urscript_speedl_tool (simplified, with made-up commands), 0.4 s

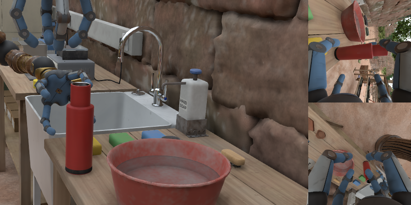R -199 121 922, 0 100 0, -42 0 91, 63, tips 0 -43 179, 40 0 179, 0 40 179, -40 0 179. L -229 370 1288, 49 24 -84, 58 -81 10, 160, tips 0 90 179, 90 0 179, 0 -90 179, -90 0 179. Camera 1387, 2 25 97, 100 -7 0

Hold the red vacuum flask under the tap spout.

right: speedl(in_tool([-0.002, 0.000, 0.001, 0.00, 0.00, 0.00]), a=5)
right: rq_move(182)
right: set_thumb([0.000, 0.014, 0.004])
right: set_index([0.010, 0.000, 0.006])
right: set_middle([0.000, 0.010, 0.006])
right: set_ring([-0.010, 0.000, 0.006])
left: speedl(in_tool([-0.008, -0.016, 0.129, -0.25, -0.26, -0.39]), a=5)
left: rq_move(47)
left: set_thumb([0.000, 0.000, 0.000])
left: set_index([0.000, 0.000, 0.000])
left: set_middle([0.000, 0.000, 0.000])
left: set_ring([0.000, 0.000, 0.000])
